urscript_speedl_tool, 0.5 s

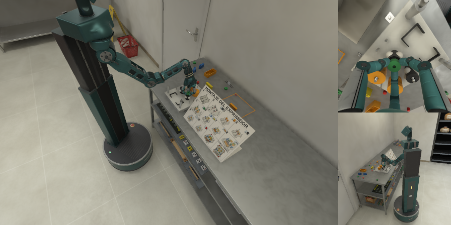R 180 906 904, 0 100 1, -71 0 70, 24, tips 0 -21 152, 18 10 151, -18 10 152. Base. Camera 1005, 3 79 61, 100 -3 0

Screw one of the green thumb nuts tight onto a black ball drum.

speedl(in_tool([0.000, 0.000, 0.000, 0.01, 0.01, 0.45]), a=5)
rq_move(240)
set_thumb([0.000, 0.002, -0.001])
set_index([-0.002, -0.002, 0.000])
set_middle([0.004, -0.002, -0.004])
set_base([0.000, 0.000, 0.002])
